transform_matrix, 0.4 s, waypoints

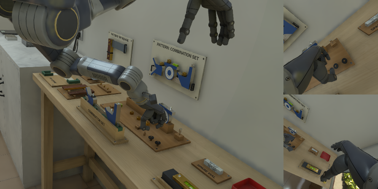R 411 -322 441, 0 0 -100, 100 0 0, 96, tips 15 -12 123, 21 106 124, 4 106 125, -13 107 122, -28 104 102. L 523 -62 46, 0 0 -100, -100 0 0, 17, tips 17 -24 106, 17 -70 108, 6 -44 74, -10 -40 66, -21 -39 59. Base. Camera -96 -798 534, 56 75 -34, 82 -56 12
right matrix: 0.000 1.000 -0.002 0.411 1.000 0.000 0.000 -0.322 0.000 -0.002 -1.000 0.441; gripper: 0.096; thumb: 0.015 -0.012 0.123; index: 0.021 0.106 0.124; middle: 0.004 0.106 0.125; ring: -0.013 0.107 0.122; little: -0.028 0.104 0.102
left matrix: 0.001 -1.000 0.000 0.523 -1.000 -0.001 -0.002 -0.062 0.002 0.000 -1.000 0.046; gripper: 0.017; thumb: 0.017 -0.024 0.106; index: 0.017 -0.070 0.108; middle: 0.006 -0.044 0.074; ring: -0.010 -0.040 0.066; little: -0.021 -0.039 0.059
base: 0.000 0.000 0.000

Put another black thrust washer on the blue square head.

right matrix: 0.000 1.000 -0.003 0.411 1.000 0.000 -0.002 -0.322 -0.002 -0.003 -1.000 0.441
left matrix: 0.000 -1.000 0.000 0.523 -1.000 0.000 -0.004 -0.060 0.004 0.000 -1.000 0.008; gripper: 0.018; ring: -0.010 -0.040 0.067
